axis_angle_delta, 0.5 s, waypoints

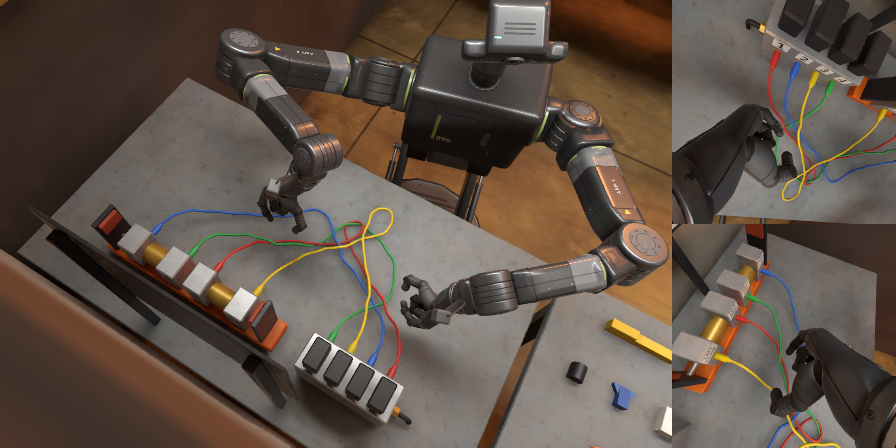R 446 -331 1003, 43 20 -88, -30 -89 -34, 39, tips 14 10 115, 15 84 116, 6 44 74, -10 40 66, -21 39 60. L 511 -51 985, -43 -76 -48, -56 -18 81, 14, tips 17 -26 107, 18 -68 108, 6 -43 74, -10 -41 66, -21 -39 60. Base. Camera 854 -111 1943, -43 -11 -90, -29 96 2

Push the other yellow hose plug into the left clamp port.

right position: -3.6 0.9 1.9; rotation: 0.17 0.99 -0.03 0.5; gripper: 3.9; thumb: -0.1 -0.1 0.1; index: 0.0 0.0 0.0; middle: 0.0 0.0 0.0; ring: 0.0 0.0 -0.1; little: 0.0 0.0 0.0
left position: 0.0 0.0 0.1; rotation: -0.65 -0.61 0.46 0.1; thumb: 0.0 0.0 0.0; middle: 0.0 -0.1 -0.1; ring: 0.0 0.0 0.0; little: 0.0 0.0 0.0
base: 0.0 0.0 0.0
